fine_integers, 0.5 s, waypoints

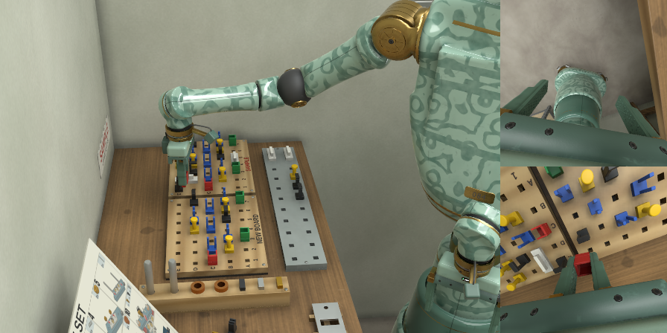R 225 -702 900, -1 1 -100, 89 45 -1, 22. L 346 42 899, 0 0 -100, 0 -100 0, 110. Base. Camera 1315 165 1774, -73 -45 -52, -52 85 0
22531,-70159,90032,-16440,-26634,13,2165,34557,4234,89938,-31408,0,-1,11000,0,0,0

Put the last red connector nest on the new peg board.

24197,-70953,85876,-14261,-27995,-42,0,34564,4240,89948,-31411,-2,2,11000,-7,-14,7
